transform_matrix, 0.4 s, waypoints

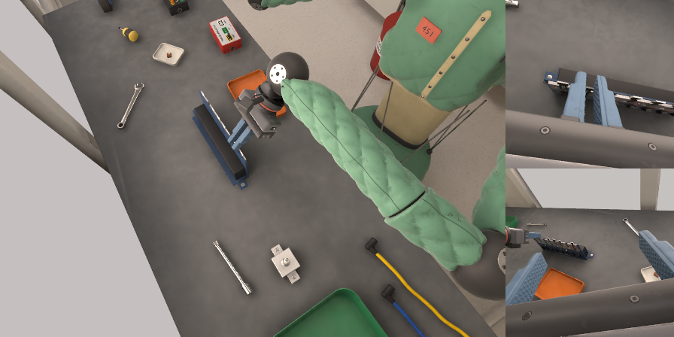R 510 -528 314, 88 33 -35, 32 -94 -8, 110. L 740 -170 118, 67 -14 -73, -20 -98 0, 11. Camera 922 144 775, -23 -32 -92, -74 67 -5
right matrix: 0.360 0.319 0.877 0.510 0.039 -0.944 0.328 -0.528 0.932 -0.084 -0.352 0.314; gripper: 0.110
left matrix: 0.712 -0.204 0.672 0.740 -0.148 -0.979 -0.139 -0.170 0.686 0.000 -0.728 0.118; gripper: 0.011

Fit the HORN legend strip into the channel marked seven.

right matrix: 0.359 0.319 0.877 0.510 0.040 -0.944 0.327 -0.528 0.933 -0.083 -0.351 0.314
left matrix: 0.712 -0.204 0.672 0.740 -0.148 -0.979 -0.140 -0.170 0.686 0.000 -0.727 0.153; gripper: 0.000
